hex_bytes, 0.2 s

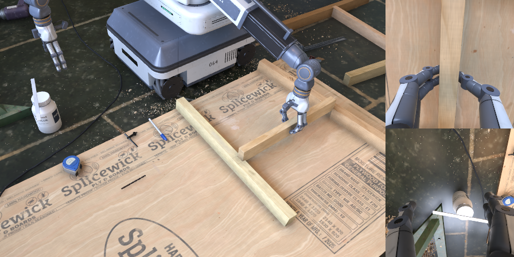R -531 873 1264, 0 100 0, 59 0 -81, 126, tips 0 -75 146, 12 74 147, -12 74 147. L 366 1053 1070, -12 99 -11, -59 2 81, 21, tips 0 18 145, 12 -20 146, -12 -20 146. Camera 1139, 0 70 71, 100 0 0

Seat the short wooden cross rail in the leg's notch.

8008008008008008000008008008008008008008008008007FD801818800800800F21800800800800800800800800800
